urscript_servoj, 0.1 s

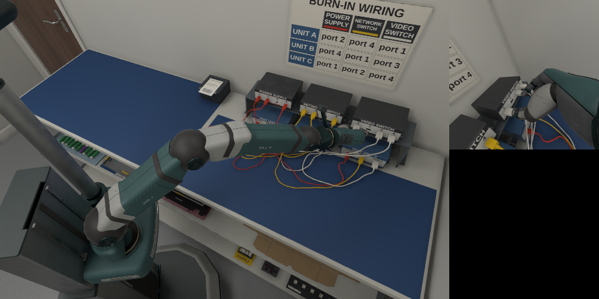R joints -15 50 66 -2 70, 857 249 1082, 48 71 -52, 83 -56 0, 19, tips 15 23 124, 15 71 125, 7 43 74. Torso joints 632. Base. Camera 433 -350 1819, -2 62 -78, 99 -9 -10
servoj([-0.2584, 0.8790, 1.1552, -0.0407, 1.2230])
rq_move(206)
set_thumb([0.015, 0.023, 0.124])
set_index([0.015, 0.071, 0.125])
set_middle([0.007, 0.043, 0.074])
set_torso([0.632])
set_base([0.000, 0.000, 0.0000])

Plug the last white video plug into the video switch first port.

servoj([-0.2547, 0.7176, 1.4090, -0.1326, 1.2212])
rq_move(151)
set_thumb([0.015, 0.010, 0.124])
set_index([0.015, 0.084, 0.125])
set_base([0.000, 0.000, 0.0005])
